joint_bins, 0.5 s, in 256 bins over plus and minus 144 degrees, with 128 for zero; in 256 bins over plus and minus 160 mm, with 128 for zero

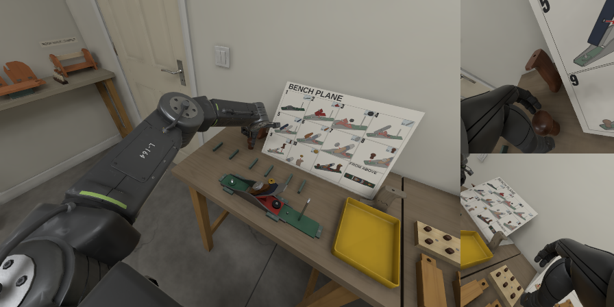R joints 133 116 -120 129 76 -47 7, 431 -399 1041, 41 9 -91, 89 19 42, 52, tips 11 7 104, 18 72 105, 3 72 105, -8 31 50, -17 32 45. L joints 95 21 -124 52 76 -53 77, 717 246 896, 0 0 -100, -85 -53 0, 48, tips 13 -9 105, 20 -70 105, 5 -69 105, -9 -33 55, -18 -33 50. Torso joints 701. Base. Camera 127 38 1377, 65 35 -67, 47 -88 0

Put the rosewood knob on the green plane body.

128 128 128 128 128 128 128 164 128 128 128 128 128 128 128 128 128 128 128 128 128 128 128 128 128 128 128 128 128 128 97 128 121 128 128 135 128 128 135 128 128 128 128 128 128 128 128 128 128 128
